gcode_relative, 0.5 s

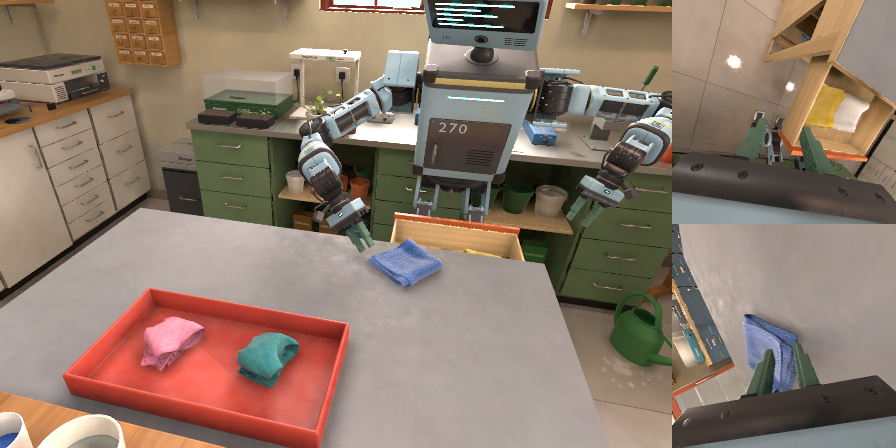R 585 -265 851, 33 63 -70, -23 -67 -71, 26. L 335 339 884, 13 -35 -93, 16 -92 36, 46. Base. Camera 1543 -146 1476, -85 -18 -50, -22 98 2

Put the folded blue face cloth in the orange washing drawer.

T1 G91 G1 X-6.3 Y2.3 Z12.3 A-9.9 B-4.9 C11.1 S31.0
